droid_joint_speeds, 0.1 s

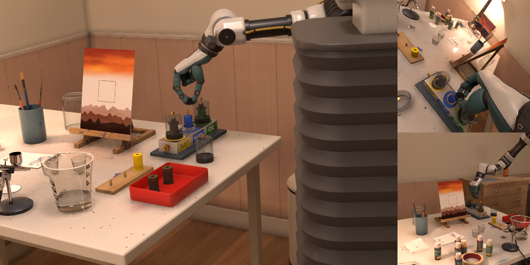R joints -9 42 99 31 -52 16, 413 -451 869, 0 0 -100, 99 -12 0, 8, tips 14 35 124, 24 59 125, 6 56 124, -10 41 57, -22 42 51. Torso joints 446. Base. Camera 205 1306 1338, 10 -95 -31, -99 -9 -6

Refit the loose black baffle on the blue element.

[0.10, -0.09, -0.20, 0.12, 0.06, -0.33, 1.00, 0.000, 0.000, 0.000, 0.000, 0.000, 0.000, 0.000, 0.000, 0.000, 0.000, 0.000, 0.000, 0.000, 0.000, 0.000, 0.000, 0.000, 0.000, 0.00]
